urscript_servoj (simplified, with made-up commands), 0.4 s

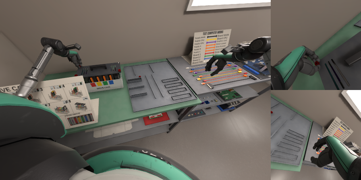R joints 52 38 -28 83 49 -79 3, 609 -273 236, 0 -1 -100, 96 27 -1, 28, tips 15 25 124, 24 68 125, 7 68 125, -10 40 66, -21 39 60. L joints 21 55 5 82 41 -73 14, 505 578 183, -2 2 -100, -90 -43 1, 9, tips 15 -33 124, 24 -55 125, 7 -58 126, -10 -40 62, -21 -39 56. Torso joints 367. Base. Head 17 49. Camera 86 24 570, 61 19 -77, 28 -96 -1
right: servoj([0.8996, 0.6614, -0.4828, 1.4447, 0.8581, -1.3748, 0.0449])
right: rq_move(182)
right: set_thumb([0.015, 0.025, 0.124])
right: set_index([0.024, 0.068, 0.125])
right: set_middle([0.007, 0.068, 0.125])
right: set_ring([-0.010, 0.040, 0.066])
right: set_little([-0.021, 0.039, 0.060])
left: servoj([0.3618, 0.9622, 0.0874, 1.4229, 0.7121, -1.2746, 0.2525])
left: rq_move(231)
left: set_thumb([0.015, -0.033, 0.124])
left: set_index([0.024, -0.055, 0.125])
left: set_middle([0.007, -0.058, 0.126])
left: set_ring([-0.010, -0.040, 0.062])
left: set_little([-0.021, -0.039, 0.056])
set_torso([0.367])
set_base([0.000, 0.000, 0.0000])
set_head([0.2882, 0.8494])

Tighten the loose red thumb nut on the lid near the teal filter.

right: servoj([0.9001, 0.6611, -0.4836, 1.4444, 0.8571, -1.3747, 0.0451])
right: set_index([0.024, 0.067, 0.125])
right: set_middle([0.007, 0.068, 0.126])
right: set_little([-0.021, 0.039, 0.059])
left: servoj([0.6390, 0.9714, 0.0004, 0.9975, 1.2493, -1.3766, -0.8673])
left: rq_move(255)
left: set_thumb([0.015, -0.035, 0.123])
left: set_index([0.024, -0.054, 0.124])
left: set_middle([0.006, -0.056, 0.125])
left: set_little([-0.021, -0.039, 0.054])
set_base([0.000, 0.000, 0.0001])
set_head([0.2874, 0.8468])
